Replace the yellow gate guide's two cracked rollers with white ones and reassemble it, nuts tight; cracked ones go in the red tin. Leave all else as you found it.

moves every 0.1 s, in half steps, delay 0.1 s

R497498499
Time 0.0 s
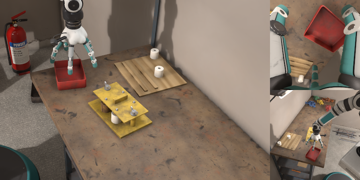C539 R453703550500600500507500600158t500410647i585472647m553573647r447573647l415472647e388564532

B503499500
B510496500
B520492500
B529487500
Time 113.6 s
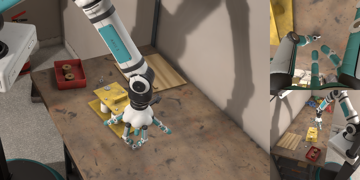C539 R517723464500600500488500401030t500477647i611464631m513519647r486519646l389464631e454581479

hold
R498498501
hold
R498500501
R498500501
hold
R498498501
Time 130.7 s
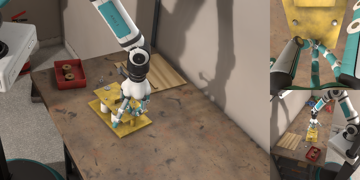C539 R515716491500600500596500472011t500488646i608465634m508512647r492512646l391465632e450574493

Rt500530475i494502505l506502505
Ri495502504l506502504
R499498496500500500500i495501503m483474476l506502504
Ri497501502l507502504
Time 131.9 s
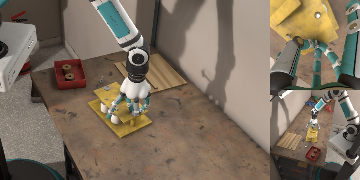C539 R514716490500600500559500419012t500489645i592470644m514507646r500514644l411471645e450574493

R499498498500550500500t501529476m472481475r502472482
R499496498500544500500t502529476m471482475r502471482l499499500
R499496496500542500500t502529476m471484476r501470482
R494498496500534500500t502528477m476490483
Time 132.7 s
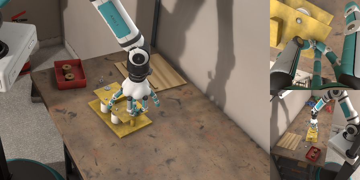C539 R515716491501600500512500401009t500489645i591471645m511502643r499514644l411471645e450574493

R494498496498514501500t504529476
R494498496500520500500t504529476r499466480
R494498496500534500500t504529476m473493484
R494498496500534500500t505529476r498465479
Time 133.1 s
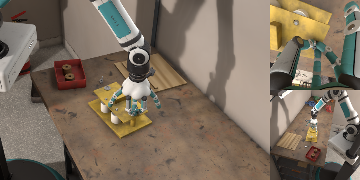C539 R515716491500600500499500400009t500489645i591471645m511502643r499514645l411471645e450574493

R494498496500520500500t505529476m473494484r498465478
Rt505529476r497464478
Rt506529475m472495484
Rt506529475m472496484r496463477
R497498499500500500500t506529475
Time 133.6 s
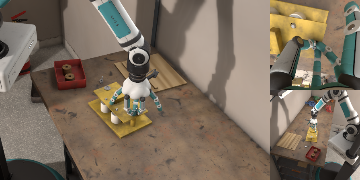C539 R515716491501600500488500401009t500489645i591471645m511502643r499514645l411471645e450574493

Rt506530475r496462476
Rt507529475m471497485r495461476
Rt507529475
R497498499500500500500t507529475m470498485r495461475
Rt508529475
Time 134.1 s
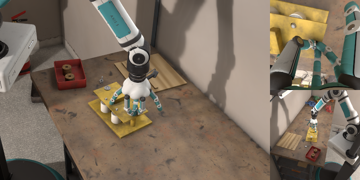C539 R515716491501600500489500401009t500489645i591471645m511502643r499514645l411471645e450574493

Rt508529475m469498485
Rt508529475m469499484
R497498499500496500500t504522484m478497490r498469483
R495498497501462502500t501507496m495498498r499490497
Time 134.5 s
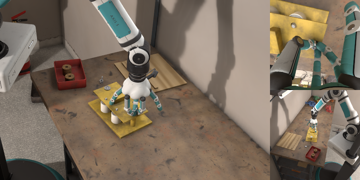C539 R515716491501600500490500400008t500489645i591471645m511502643r498515645l411471645e450574493

R494498496501428502500t500499500m501500500r501500500
R492498496501414502500m501500500r501501500
R492498496500416500500t500500499m501500499
R495500497500426500500m500500499r500501499
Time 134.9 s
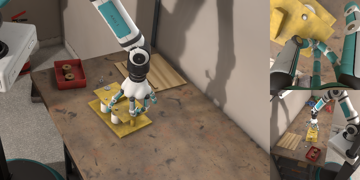C539 R515716491500600500540500408013t500486646i591471645m513505645r497515646l411471645e450574493

R496494499500440500500t500498499m500501498r498503499
R496474501500464500500t500493500i508497495m502508500r493505500l491497495
R492454513500482500500t500489501i513496492m503511500r491505501l487496492
R475448544500486500500t500492502i513496492m503512501r492503502l484495490
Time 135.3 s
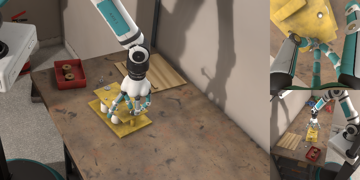C539 R514713491500600500571500429022t500481645i594469643m514511645r493518645l407469643e449573493

R460456575500482500500t500496501i512496491m500508502r494501501l487496491
R446480596500476500500i509497493l490497492
R441504606500472500500i507497493m499500501l493498494
R440518611500468500500i505498496
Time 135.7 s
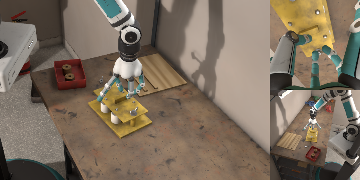C539 R505706508500600500581500441034t500475646i609465633m515521646r486520646l391465632e440566500

R440520611503466501500
R440520609503466501500
R440520609502468499500l499500499
R441522608502470499500
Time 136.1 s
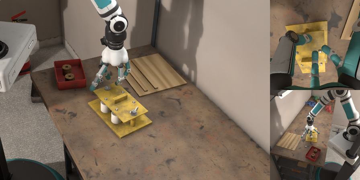C539 R493711532500600499593500463034t500475646i612463629m515520647r486520646l388464630e437565511

R443526601503472501500
R451532586503478501500
R463538565502486499500
R478538541502490499500
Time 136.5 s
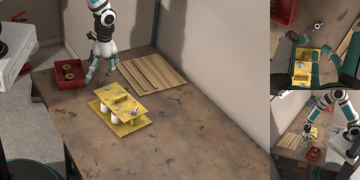C539 R482717553500600500598500480034t500475646i612463629m515520647r486520646l387464629e435568523

R487534519
R494518506501498502500
hold
hold
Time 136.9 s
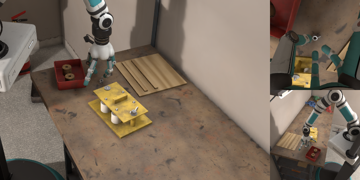C539 R480723557500600499599500484034t500475646i612463629m515520647r486520646l387464629e437572528

R499502496
R499522498
R499542498
R497548499502498499500
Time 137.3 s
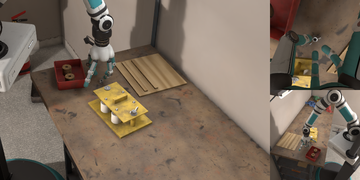C539 R480727557500600500599500484034t500475646i612463629m515520647r486520646l387464629e439573529

R497540499
R497522499
R499506498499500498500
Rm500501500
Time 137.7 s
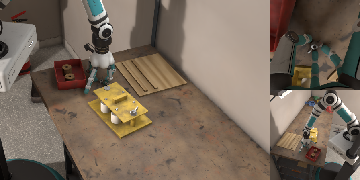C539 R480734557500600500599500485033t500475646i612463629m515519646r486520646l387464629e443579532

hold
Rt500501500m499500500r500499500
Rt500504500m497497500r502497500
hold
Rt500504500m497497500r502497500
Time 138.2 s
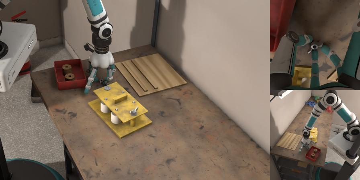C539 R480734557500600500599500485030t500478646i612463629m513518646r487519646l387464629e443579532

Rt500504500m498496500r503497500
Rt500504500m498496500r502497500
Rt500504500m498496500r503496500
Rt500504500m497496500
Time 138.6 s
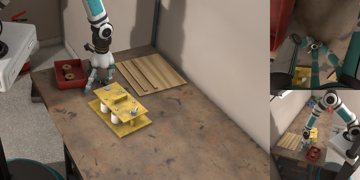C539 R480734557500600500599500485020t500482646i612463629m511514646r489515646l387464629e443579532

Rt500504500r503496500
Rt500504500m497496500r503496500
Rt500499500m497496500r499500500
Rt500504498m498498498r502497498
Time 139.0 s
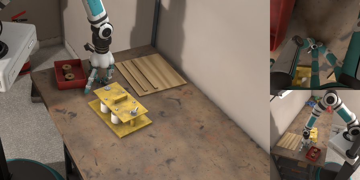C539 R480733557500600500599500485013t500485647i612463629m508511647r491512647l387464629e443579532

Rt500513492i496501503m494492493r507491493l503501503
R495500497t500521487i494502505m490487489r512485489l506502505
Rt500522485i494502505m489484487r512483487
Rt500521486i494502505l506502505
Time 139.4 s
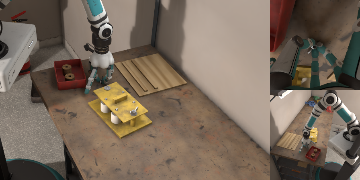C539 R480734557500600500599500485010t500487646i608465633m507510646r492511646l391465632e443579532

Ri494502505l506502505
Ri494502504m489485488l506502504
Ri494502504l506502504
R499496498i494502504l507502504
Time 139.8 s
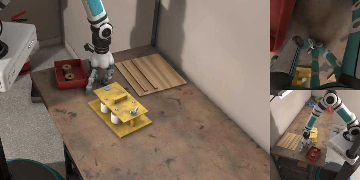C539 R480734557500600500599500485010t500488645i601467639m507510645r492511646l398467638e443579532

R499480498500494500500i494502504l507502504
R499458496500482500500i493502504l507502504
R500434494500460500500
R500418487500436500500i496502502l505501503
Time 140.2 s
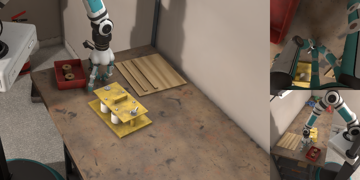C539 R480728557500600500600500494010t500488645i594469643m507510645r492511646l406470642e441576531

R504412475500418500500
R507416464500408500500i497501501l503501502
R511434452500408500500
R514452441498410501500
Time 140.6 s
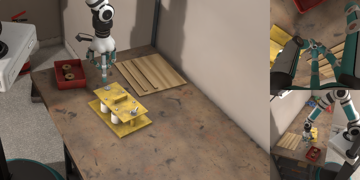C539 R481710551501600501585499553010t500488645i590471645m507510645r492511646l410471645e431565522

R519470430498412501500
R518484422498414501500
R518498422500424500500
R516502429500438500500
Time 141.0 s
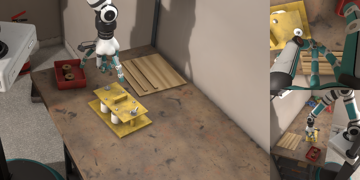C539 R485705536500600500536500593010t500488645i589471645m507510645r492511646l411471645e428561513

R513508445500454500500
R507514464497470499500
R502512480497486499500
R499504492
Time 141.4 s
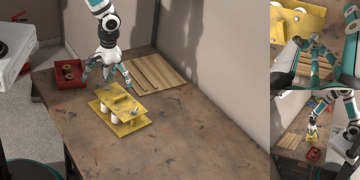C539 R488708526500600500507500600010t500488645i589471645m507510645r492511646l411471645e431562508

hold
hold
R497508499
R497518497
R497524497
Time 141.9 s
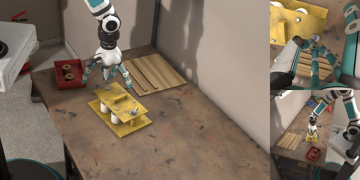C539 R488709525500600500507500600010t500488645i589471645m507510645r492511646l411471645e432562509

R497524499
R497520499
R497514499
R497508499
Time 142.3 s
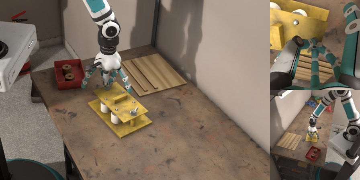C539 R488714525500600500507500600010t500488645i589471645m507510645r492511646l411471645e437565510

hold
hold
R497498499
hold
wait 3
